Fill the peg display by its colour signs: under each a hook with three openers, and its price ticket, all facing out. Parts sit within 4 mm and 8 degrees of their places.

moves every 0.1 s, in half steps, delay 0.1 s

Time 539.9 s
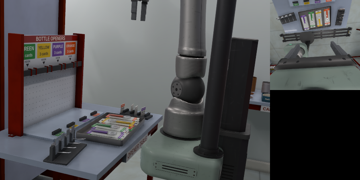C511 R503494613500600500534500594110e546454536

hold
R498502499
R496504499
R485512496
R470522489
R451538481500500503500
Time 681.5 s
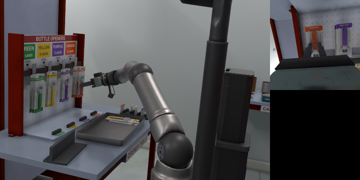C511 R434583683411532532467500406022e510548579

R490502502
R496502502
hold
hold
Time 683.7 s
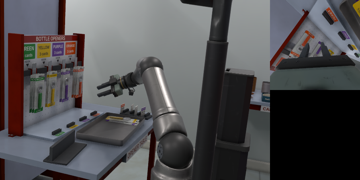C511 R458589672412545514523567429040e519540577

R553530476565434455500
R553528476560432454500e487498494
R554526474558428454500
R553526476556424455500
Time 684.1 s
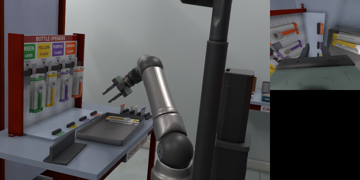C511 R471595667428570503569572491040e518540576

R558526480554420459500
R554524477551416462500
R555522480550414466500
R549520483545418472500
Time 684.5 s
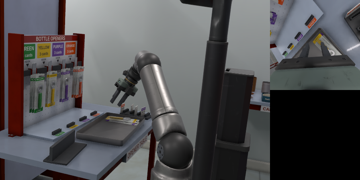C511 R483601662453588501571537561040e516536572

R540518486540426479500
R529512490528446487500
R518506494516470493500
R507504498508486496500
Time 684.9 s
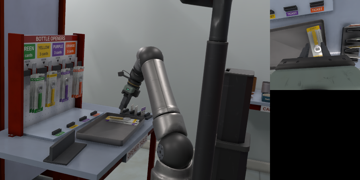C511 R492605659466594507531504595040e518530567

hold
hold
hold
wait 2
R500504500
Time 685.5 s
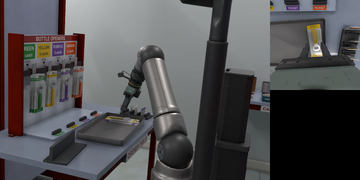C511 R493605658467594508525500597040e518529566

R497512500500498500500
R490526502500496500500
R485540506502496501500
R485548506502496501500
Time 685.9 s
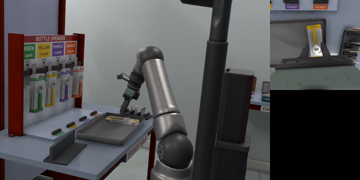C511 R491609659467594508523500597040e518530567

R486544504500494500500e486520514
R489530504
R492516501
R500506500
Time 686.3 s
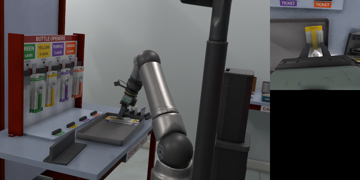C511 R489617660467594507520500598040e515534570

hold
hold
hold
R500500500500500500460
hold
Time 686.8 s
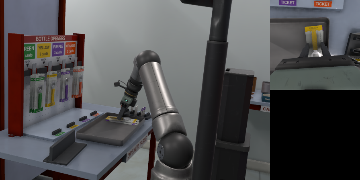C511 R489618660467594507520500598040e515534570

hold
hold
R500496500
R500488500
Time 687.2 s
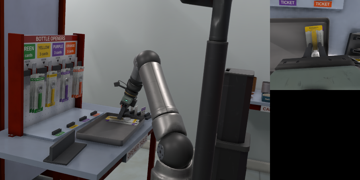C511 R489618660467594507520500598022e515534570

R498466499
R497438497497502500500
R489422491489512504500
R475424480472526509500
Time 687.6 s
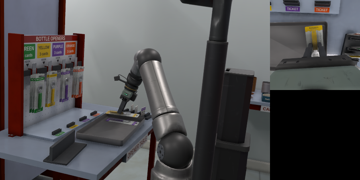C511 R488608659466594506522502598022e516532568

R457440468456544513500
R440462457441560516500
R428474449430570520500
R425480450426574522500
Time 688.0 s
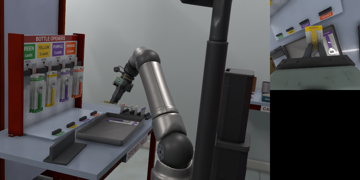C511 R477596651455588487553539575022e515533569

R426480451426574522500
R425478453426574522500
R424476454424576521500
R424478457424576521500
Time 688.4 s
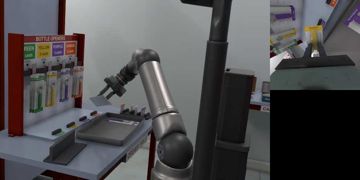C511 R461592640430567475568573505022e515533569

R425478460426576522500e492460452
R428478462427574521500
R431478465427574521500
R431478468427574521500
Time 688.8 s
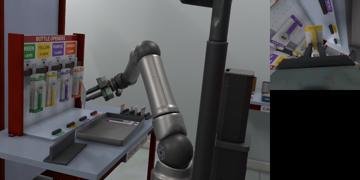C511 R444587632410542491536563431022e514524559

R430482469428572519500
R427484472431570519500
R431486480441560516500
R441490491458542510500
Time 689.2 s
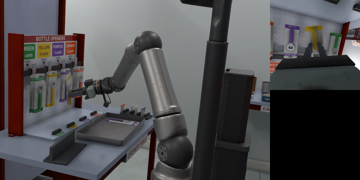C511 R428583625408531522483517403022e513515544

R457496499477524507500
R476496501490510502500
R489498501
hold
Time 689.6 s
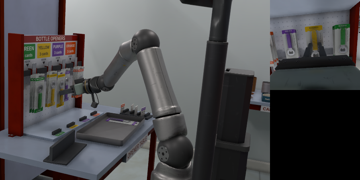C511 R420582625411532532467500406022e510514540

R499500502502500501500
hold
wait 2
R499498502
R496496502499500502500
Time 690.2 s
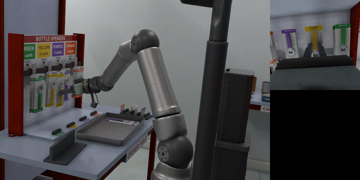C511 R420582625411532532467500406022e510514540

R490498502
R485500506
R482504506
R482506506
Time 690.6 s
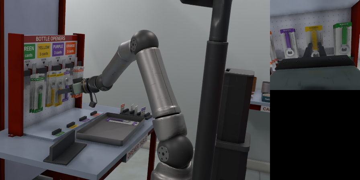C511 R418581626410531532467500406022e509515541

R482504506
R484502507
R488502506
R492502504
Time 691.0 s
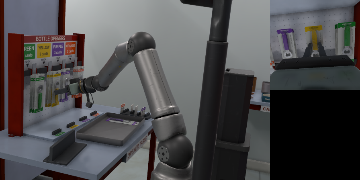C511 R414582627410531532467500406022e507516543

R494502501
hold
hold
hold
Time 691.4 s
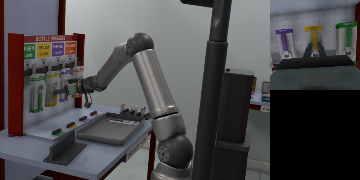C511 R413583628410531532467500406022e506517543

R502500501500500500518
hold
hold
hold
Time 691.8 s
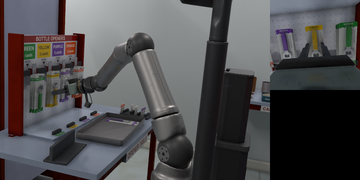C511 R413583628410531532467500406040e506517544

R504500498
R512500494
R529500490
R549500483
R561502482504494498500
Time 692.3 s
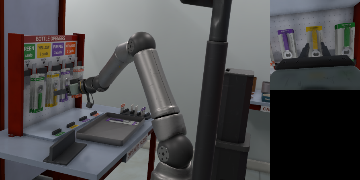C511 R416583626410531532467500406040e508516542

R560504489514484496500
R557510502529470490500
R557516515545452485500
R561522526561438482500
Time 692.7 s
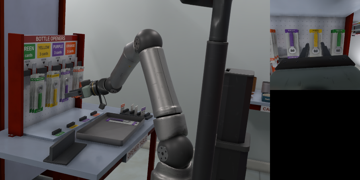C511 R429584624408532524479512403040e513514542

R566528530568430480500
R572530532570428480500
R573530533570428480500
R576530533572426478500
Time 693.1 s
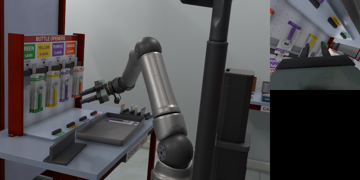C511 R444589631409541495530557424040e514522556

R576532536572426478500
R578532540572428478500
R578532540572428478500
R577532541572428478500
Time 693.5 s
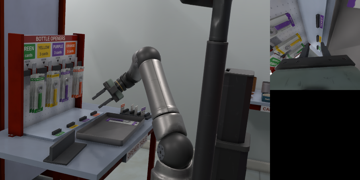C511 R461596639427564476567573491040e515531567

R577532544572426478500e495512509
R578528547572426478500
R576528549570428480500
R570524546566434481500
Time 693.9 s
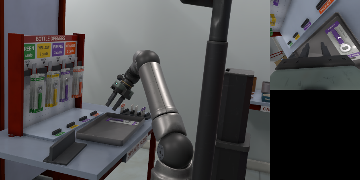C511 R478603648452586484561546564040e515534570

R560520540558442482500
R543514529544458487500
R523508516523476493500
R508502506511490496500
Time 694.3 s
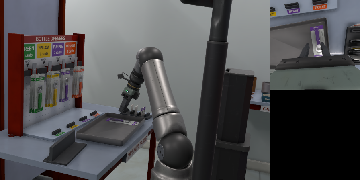C511 R492608657466594505529505596040e518530567

hold
R500500500
R500500500500500500500
hold
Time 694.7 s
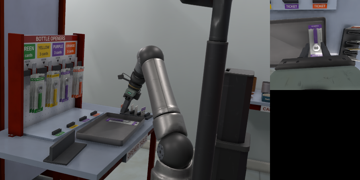C511 R493608658467594509524500597040e518529566

hold
R499504502
R496512502
R492528504
R488542506500502500500
R485548509
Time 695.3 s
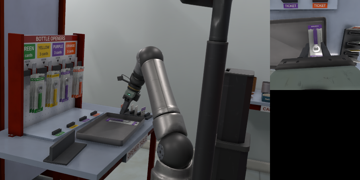C511 R492611659467594508524500597040e517530567

R484544507
R491530505500502500500
R496516502
hold
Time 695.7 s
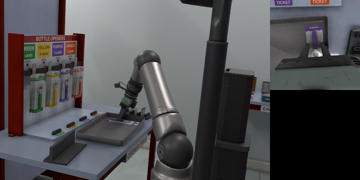C511 R489620660467594509526500597040e515534570

hold
hold
R500500500500500500460
hold
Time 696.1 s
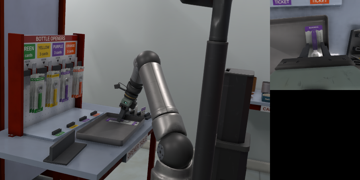C511 R489621660467594509526500597040e515534570

hold
hold
R500498500
R500492500
R500478500
